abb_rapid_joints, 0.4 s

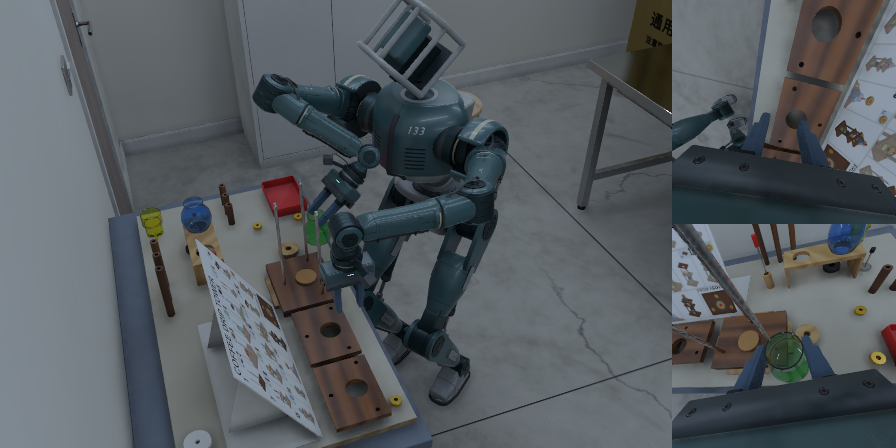R joints 119 8 -109 130 -109 100 141, 385 -63 151, 72 -29 -64, -37 -93 0, 49. L joints 105 29 -102 62 -77 93 92, 586 226 160, 0 0 -100, 87 -49 0, 39. Torso joints 306. Base. Camera 1401 987 1252, -57 -55 -61, -67 74 -5
T_ROB_R: MoveAbsJ [118.6,8.3,-109.3,130.3,-109.3,100.1,141.5], vmax, fine, tool0;
T_ROB_R: g_MoveTo 48.6;
T_ROB_L: MoveAbsJ [105.2,29.4,-101.9,61.8,-76.5,92.7,92.1], vmax, fine, tool0;
T_ROB_L: g_MoveTo 38.8;
Set_torso [305.8];
Set_base [0.0,0.0,0.0];

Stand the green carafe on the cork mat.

T_ROB_R: MoveAbsJ [120.6,-6.3,-110.9,109.9,-100.7,96.9,141.0], vmax, fine, tool0;
T_ROB_R: g_MoveTo 42.8;
T_ROB_L: MoveAbsJ [105.2,29.3,-101.8,61.7,-76.5,92.8,92.0], vmax, fine, tool0;
Set_base [0.0,0.2,0.0];
